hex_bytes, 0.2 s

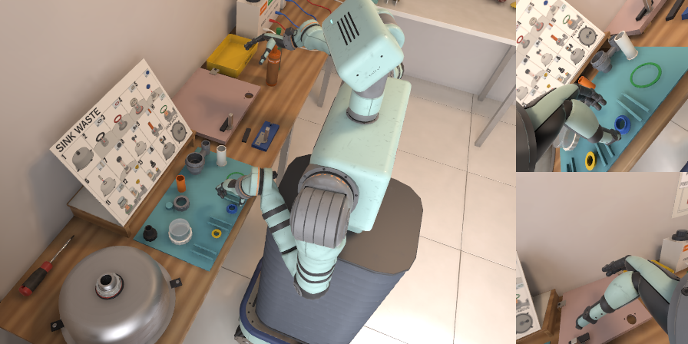R 36 782 1154, -72 57 -39, -48 0 88, 81, tips 13 -10 103, 18 89 104, 3 90 105. L -17 1011 714, -1 100 1, 85 1 -53, 50, tips 13 -8 105, 20 -70 105, 5 -71 105. Base. Camera 1839, 5 77 63, 100 -6 0

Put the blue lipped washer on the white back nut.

8057FF8018008008000008008008008008008008008008008058037FE7FF8097E6624800800800800800800800800800800800800
